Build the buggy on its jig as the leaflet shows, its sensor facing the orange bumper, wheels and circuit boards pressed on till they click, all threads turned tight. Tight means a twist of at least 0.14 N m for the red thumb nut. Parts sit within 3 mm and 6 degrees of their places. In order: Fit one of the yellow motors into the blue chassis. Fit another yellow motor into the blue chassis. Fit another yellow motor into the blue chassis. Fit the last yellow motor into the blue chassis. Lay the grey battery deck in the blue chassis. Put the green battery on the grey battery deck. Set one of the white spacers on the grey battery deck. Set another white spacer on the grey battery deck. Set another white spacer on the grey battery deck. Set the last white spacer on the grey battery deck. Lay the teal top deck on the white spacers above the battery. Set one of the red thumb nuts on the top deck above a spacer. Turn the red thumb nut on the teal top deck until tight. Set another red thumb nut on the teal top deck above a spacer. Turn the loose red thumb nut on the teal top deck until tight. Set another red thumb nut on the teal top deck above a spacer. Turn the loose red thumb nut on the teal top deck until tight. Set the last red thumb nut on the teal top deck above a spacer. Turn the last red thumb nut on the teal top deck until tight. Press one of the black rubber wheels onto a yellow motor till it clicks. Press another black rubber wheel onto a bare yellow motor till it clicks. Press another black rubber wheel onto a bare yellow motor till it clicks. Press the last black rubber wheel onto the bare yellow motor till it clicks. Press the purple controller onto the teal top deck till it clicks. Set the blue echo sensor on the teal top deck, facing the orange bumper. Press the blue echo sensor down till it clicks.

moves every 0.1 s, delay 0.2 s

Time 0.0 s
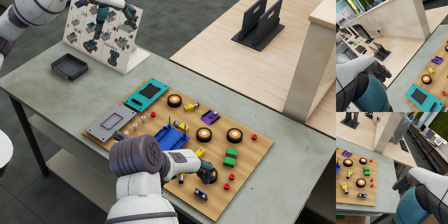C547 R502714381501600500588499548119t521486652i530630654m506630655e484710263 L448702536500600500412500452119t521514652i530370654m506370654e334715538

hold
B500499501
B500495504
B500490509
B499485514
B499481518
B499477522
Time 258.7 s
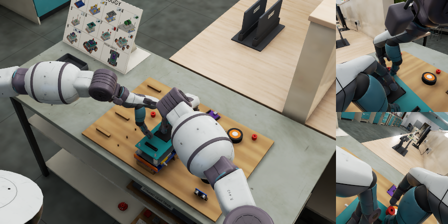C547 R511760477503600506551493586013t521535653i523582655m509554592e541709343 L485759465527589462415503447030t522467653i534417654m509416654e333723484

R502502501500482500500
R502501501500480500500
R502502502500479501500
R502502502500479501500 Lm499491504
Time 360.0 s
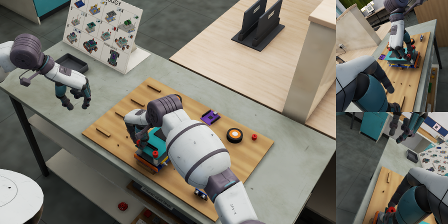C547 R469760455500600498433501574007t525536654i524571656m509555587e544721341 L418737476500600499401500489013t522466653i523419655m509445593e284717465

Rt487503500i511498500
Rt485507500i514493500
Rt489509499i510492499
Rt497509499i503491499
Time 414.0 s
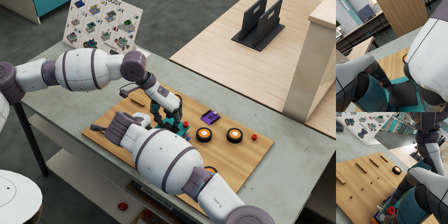C547 R470759454503600507537493593013t521535653i523581655m509554592e541707342 L495761475502600499405503532014t521466653i523418655m509445593e358720484

R516481488499499501500e506491478 L492478500501498501500i500497500e494486499
R526485478e511497465 L480475499501497501500i501507499e481481499
R536490472500498500500e514506455 L466479499500495501500i501509499
R545490471500498500500e515508446 L455482500500493501500i501508499
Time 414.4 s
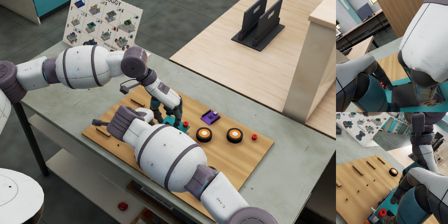C547 R474753453502600506536493593018t521531653i523585655m509554592e542704338 L494756475501600499405501531019t521466653i521408656m509445593e358718484

R551495478500497500500e512511449 L447485502500491501500
R554501490e509513459 L442485501500490501500
R555508504499498500500e506514476 L440485501500490501500
R555514518499498500500e504514490 L440484501500491501500
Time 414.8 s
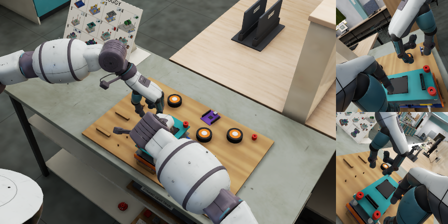C547 R491749441502600507533493594019t521531653i522585655m509554592e548707317 L476748475500600500402500522014t521466653i523417655m509445593e340712483

R554518526500498500500e502514502 L441484502499491501500
R554520528500498500500e502514505 L441484501499490502500
R554520528500498500500e501513510 L441484501500490502500
R553519528501498500500e500512514 L442485500500491502500
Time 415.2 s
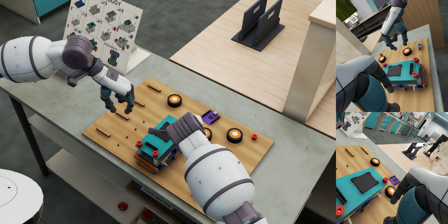C547 R514753447502600506530494595019t521531653i522585655m509554592e549713312 L451741476500600501400500508014t521466653i523418655m509445593e314711478

R553518529501498500500e500513516 L448486501500492501500e456509482
R553518529501498499500e499513519 L457488501499493501500e469514487
R554520529501498499500e498514522 L470495501499495501500
R555520529501498499500e496512525 L484503501
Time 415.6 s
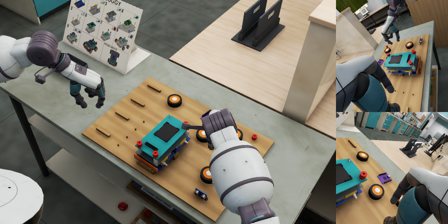C547 R539762460500600505526495596019t521531653i522585655m509554592e549720319 L425734476499600501400499493014t521466653i523418655m509445593e290715469

R553520529501498500500e495513529 L494506501
R552518529501498499500e493513533 L498504500500500501500
R547518525e492514532
R538513522501499499500e492511530
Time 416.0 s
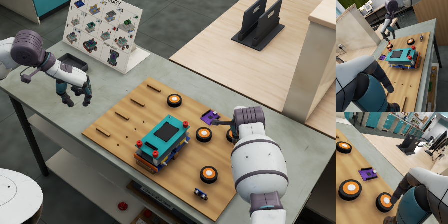C547 R562770472500600505523495597019t521531653i522585655m509554592e547725331 L419735476499600500401499490014t521466653i523418655m509445593e286717467

R526511515e493509521
R514513509
R506509505501500499500
R502506501
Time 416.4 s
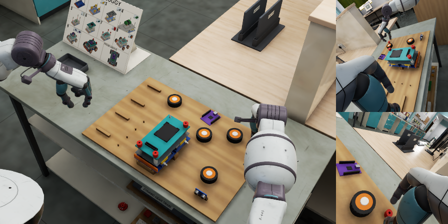C547 R576775479499600505521495598019t521531653i522585655m509554592e545729340 L418735476498600501401498490014t521466653i523418655m509445593e286717467

hold
hold
hold
hold
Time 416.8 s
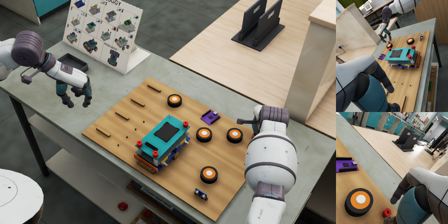C547 R577777480500600506521494598019t521531653i522585655m509554592e544730341 L418735476498600501401498490014t521466653i523418655m509445593e286717467

R499500500
R498499499
hold
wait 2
R501506500
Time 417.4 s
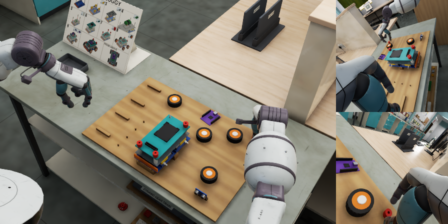C547 R577777480500600506521494598019t521531653i522585655m509554592e544730341 L418735476498600501401498490014t521466653i523418655m509445593e286717467

R502510499
R501513499
R501511500
R500507500
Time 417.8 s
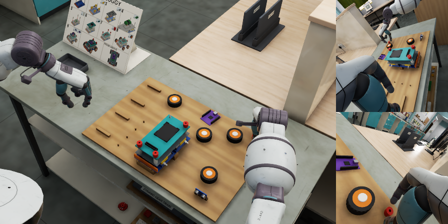C547 R577780480500600506521494598019t521531653i522585655m509554592e544731341 L418735476498600501401498490014t521466653i523418655m509445593e286717467

hold
Rt500501500i500498500
Rt500504500i500495500
hold
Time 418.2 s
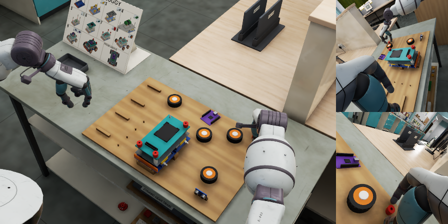C547 R577782480500600506521494598018t521531653i522585655m509554592e544732341 L418735476498600501401498490014t521466653i523418655m509445593e286717467

Ri500495500
Rt500504500i500495500
Rt500505500i500495500
Ri501495500
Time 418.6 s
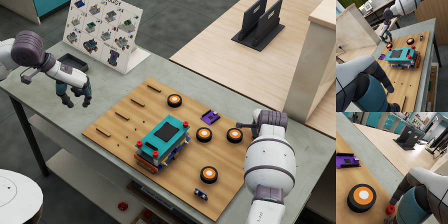C547 R577782480500600506521494598015t521532653i523580655m509554592e544732341 L418735476498600501401498490014t521466653i523418655m509445593e286717467

Rt500506500i501495500
Rt500507500i501495500
Rt500508499i500495500
Rt500509499i500495500
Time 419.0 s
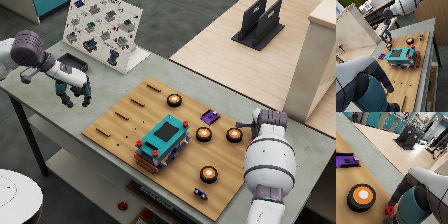C547 R577781480500600506521495598010t521533654i524573655m509554592e544732341 L418735476498600501401498490014t521466653i523418655m509445593e286717467

Rt500506499i500498500
Rt501509498i501495498m500500499
Rt501512497i501492497m500500496
Rt501513496i502490496
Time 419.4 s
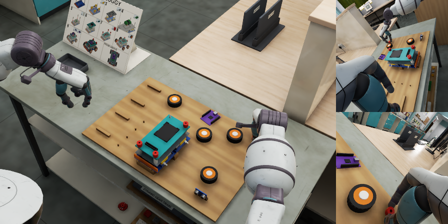C547 R577781480500600506521495598007t521535654i524571656m509554592e544732341 L418735476498600501401498490014t521466653i523418655m509445593e286717467

Rt501513497m500500496
Ri502490497m500500496
Rm500500496
Rm500500496
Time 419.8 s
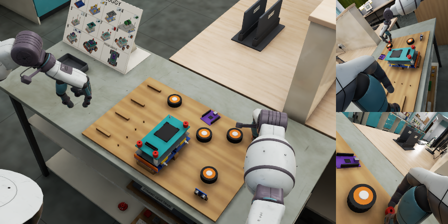C547 R577782480500600506521494598006t521536654i525570655m509554588e544732341 L418735476498600501401498490014t521466653i523418655m509445593e286717467

hold
Rm500500496
hold
hold
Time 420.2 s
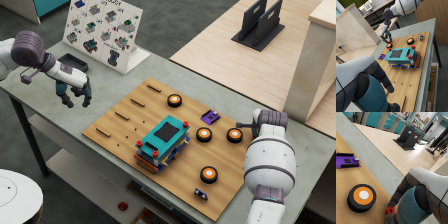C547 R577782480500600506521494598006t521536654i525570655m509554583e544732341 L418735476498600501401498490014t521466653i523418655m509445593e286717467

R500500501t502513497m500501498
R500495501
R500486501
R499475500500499500500e500487502
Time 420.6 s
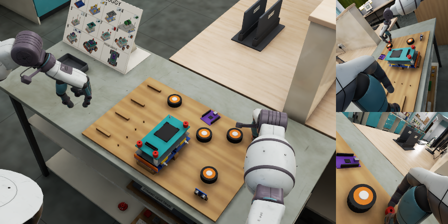C547 R577781480500600506521494598005t521537654i525571655m509555580e544732341 L418735476498600501401498490014t521466653i523418655m509445593e286717467

R493470501500497500500e499484501
R484471502500494500500
R469476504500488500500
R456481505500483500500
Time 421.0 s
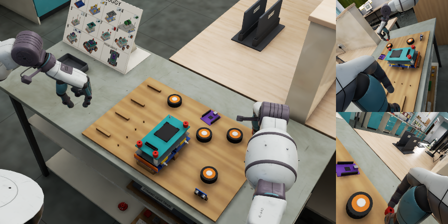C547 R574770480500600506517494598005t521538654i525571655m509555579e544727341 L418735476498600501401498490014t521466653i523418655m509445593e286717467

R446484507499479500500e497497505
R441485507499477501500e496496511
R437485508499476501500e494498514
R436485508499476501500e493500518
